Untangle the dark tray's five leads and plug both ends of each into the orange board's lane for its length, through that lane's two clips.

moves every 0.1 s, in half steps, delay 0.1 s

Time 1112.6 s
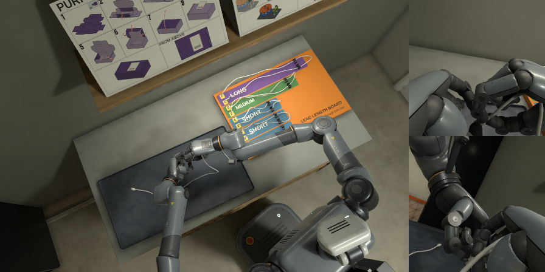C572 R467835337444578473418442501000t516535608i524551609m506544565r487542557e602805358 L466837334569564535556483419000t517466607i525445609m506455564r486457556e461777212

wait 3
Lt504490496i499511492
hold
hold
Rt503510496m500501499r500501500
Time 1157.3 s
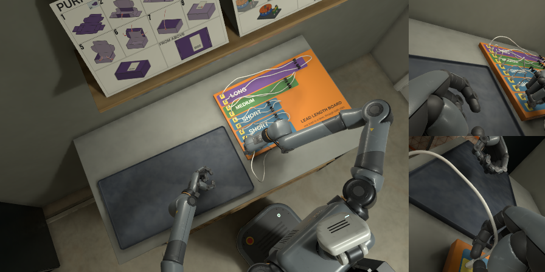C572 R535864354492600500404492473000t514534608i524549610m506545564r486543556e639773362 L491851319582553520535480408009t517472607i526436609m506457574r487459566e462779208

hold
hold
hold
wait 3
R500496498
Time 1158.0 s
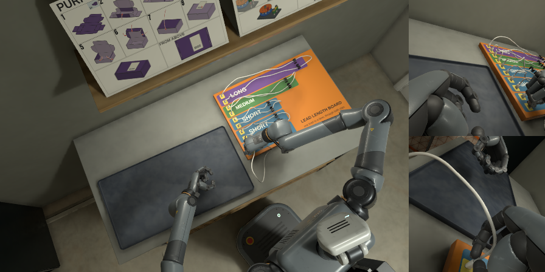C572 R535863353491600500404492473000t514534608i524549610m506545564r486543556e640773362 L491851319582553520535480408009t517472607i526436609m506457574r487459566e462779208

hold
hold
hold
R502502499t507523486i498479480
R503506497t508527482i498476475
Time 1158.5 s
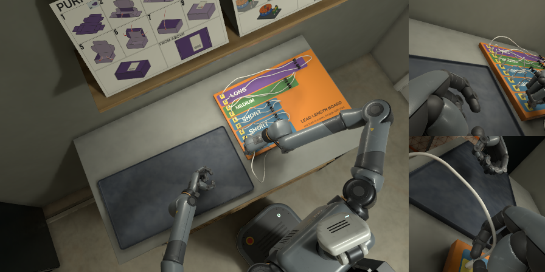C572 R535863353491600500404492473000t514534608i524549610m506545564r486543556e640773361 L491851319582553520535480408009t517472607i526436609m506457574r487459566e462779208

R505512497t508528481i498475474
R505516497
R504518499t509528481
hold
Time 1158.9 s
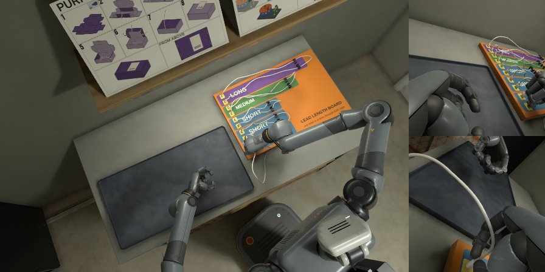C572 R536864353491600500404491473000t513534608i524549610m506545564r486543556e640774361 L491851318582553520535481408009t517472607i526436609m506457574r487459566e462779208

hold
hold
hold
hold
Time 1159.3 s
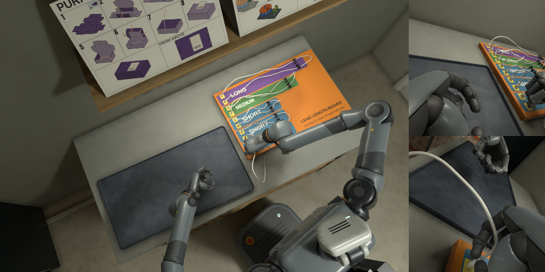C572 R536864353491600500404491473000t512535608i524549610m506545564r486543556e640774361 L491851318582553520535481408009t517472607i526436609m506457574r487459566e462779208

hold
hold
hold
hold
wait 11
